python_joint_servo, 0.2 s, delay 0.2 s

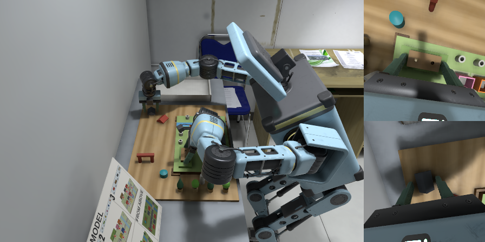R joints 128 23 -105 48 -89 87 -72, 692 -308 39, 3 -21 -98, -99 -10 -1, 56. L joints 133 23 -100 116 74 -82 95, 494 52 58, 38 0 -92, 0 -100 0, 89. Torso joints 332. Base. Camera 473 1008 952, 3 -80 -60, -100 -3 -1
right.servo_j([2.231, 0.409, -1.835, 0.835, -1.553, 1.524, -1.258])
right.gripper.move(0.056)
left.servo_j([2.320, 0.403, -1.749, 2.017, 1.287, -1.426, 1.656])
left.gripper.move(0.089)
torso.move(0.332)
base.move(0.000, 0.000, 0.000)

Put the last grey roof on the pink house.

right.servo_j([2.215, 0.408, -1.836, 0.835, -1.559, 1.506, -1.267])
